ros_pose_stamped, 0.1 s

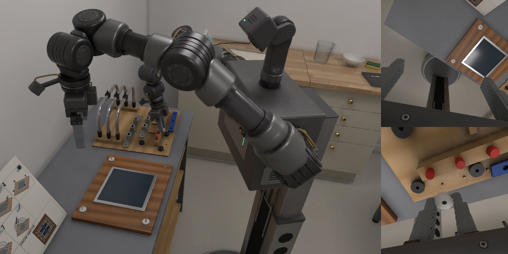R 298 -477 104, -19 8 -98, -43 -90 1, 24. L 594 98 538, 0 0 -100, 0 -100 0, 110. Base. Camera 502 821 1054, -21 -79 -58, -98 21 7
right_pose: {position: {x: 0.2979, y: -0.4772, z: 0.1038}, orientation: {x: -0.970, y: 0.221, z: 0.101, w: 0.019}}
right_gripper: {position: 0.0245}
left_pose: {position: {x: 0.5938, y: 0.0976, z: 0.5383}, orientation: {x: -1.000, y: 0.000, z: 0.000, w: 0.000}}
left_gripper: {position: 0.1100}
base: {forward: 0.0000, left: 0.0000, turn_left: 0.000}

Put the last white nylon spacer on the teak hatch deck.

right_pose: {position: {x: 0.3023, y: -0.4149, z: 0.1016}, orientation: {x: -0.969, y: 0.221, z: 0.103, w: 0.022}}
right_gripper: {position: 0.0000}
left_pose: {position: {x: 0.5938, y: 0.0977, z: 0.5384}, orientation: {x: -1.000, y: 0.000, z: 0.000, w: 0.000}}
